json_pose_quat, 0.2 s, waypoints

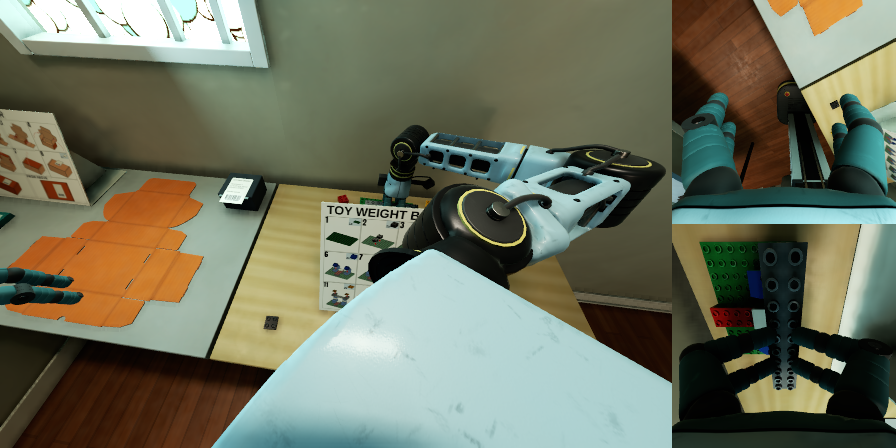R 240 -511 875, 1 0 -100, -49 87 -1, 12, tips 19 -14 108, 19 14 108, -19 15 109, -19 -15 109. L 458 152 1099, 0 0 -100, 0 -100 0, 112, tips 19 66 131, 19 -66 131, -19 -66 131, -19 66 131. Base. Head -52 54. Camera 97 -59 1401, 36 -46 -81, -79 -62 0
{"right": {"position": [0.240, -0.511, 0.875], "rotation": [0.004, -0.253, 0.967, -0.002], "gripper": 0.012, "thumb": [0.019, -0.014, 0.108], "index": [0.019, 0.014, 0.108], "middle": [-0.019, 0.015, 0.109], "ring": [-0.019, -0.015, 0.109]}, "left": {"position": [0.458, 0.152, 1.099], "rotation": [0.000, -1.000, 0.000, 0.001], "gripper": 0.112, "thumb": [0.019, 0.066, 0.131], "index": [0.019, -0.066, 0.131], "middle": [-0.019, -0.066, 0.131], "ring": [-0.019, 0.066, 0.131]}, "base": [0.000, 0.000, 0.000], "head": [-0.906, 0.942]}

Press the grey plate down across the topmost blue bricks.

{"right": {"position": [0.240, -0.511, 0.873], "rotation": [0.003, -0.253, 0.967, -0.002], "gripper": 0.000, "thumb": [0.019, -0.010, 0.105], "index": [0.019, 0.008, 0.104], "middle": [-0.019, 0.007, 0.103], "ring": [-0.019, -0.007, 0.103]}, "head": [-0.904, 0.941]}
